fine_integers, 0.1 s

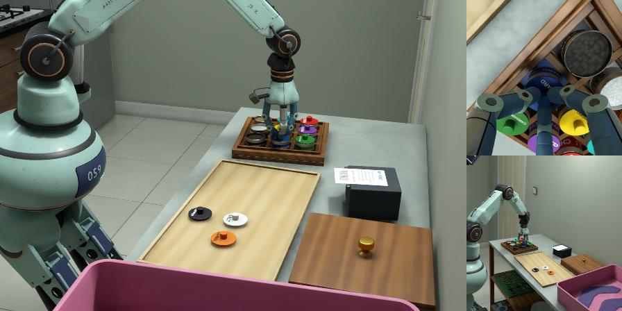R 489 256 866, 1 0 -100, -33 94 0, 10, tips 0 -13 146, 11 6 146, -11 7 146. Base. Camera 764 -1198 1484, -25 87 -42, 96 27 0
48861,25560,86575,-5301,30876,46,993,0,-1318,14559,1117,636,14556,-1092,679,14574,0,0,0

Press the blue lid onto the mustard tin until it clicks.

48861,25559,85675,-5303,30884,48,0,0,-364,14056,-35,-10,13902,105,-166,13823,0,0,0
